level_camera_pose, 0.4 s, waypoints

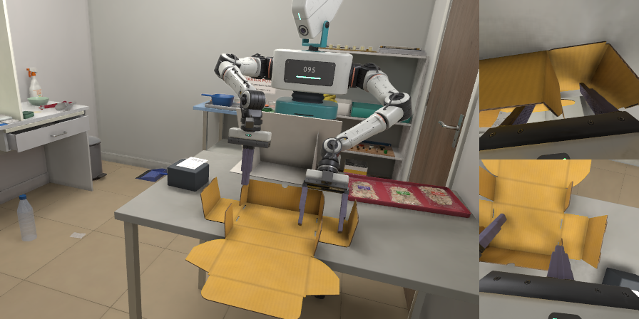R 45 431 1019, -4 99 -16, -97 1 26, 0. L 270 505 892, -19 70 -68, 97 1 -26, 105. Base. Camera 531, 2 33 94, 100 -6 0
R511608505496599484403501526000 L568626473481570432597501474105 B500500500

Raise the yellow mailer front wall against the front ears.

R511609504495598481403500526000 L568634473481569430597500474105
